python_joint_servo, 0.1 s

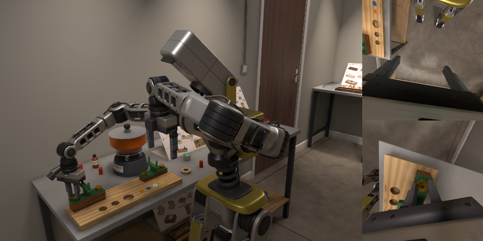R joints 81 69 -101 79 90 -70 161, 444 -461 98, 0 0 -100, 50 -87 0, 27. L joints 116 8 -80 106 -61 95 -79, 276 -38 392, 0 0 -100, 0 100 0, 110. Torso joints 475. Base. Camera 790 663 773, -62 -72 -31, -75 66 -3
right.servo_j([1.407, 1.199, -1.761, 1.385, 1.574, -1.223, 2.810])
right.gripper.move(0.027)
left.servo_j([2.029, 0.148, -1.392, 1.849, -1.065, 1.664, -1.373])
left.gripper.move(0.110)
torso.move(0.475)
base.move(0.000, 0.000, 0.000)

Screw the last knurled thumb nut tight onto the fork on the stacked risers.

right.servo_j([1.408, 1.198, -1.761, 1.388, 1.573, -1.223, 2.814])
right.gripper.move(0.039)
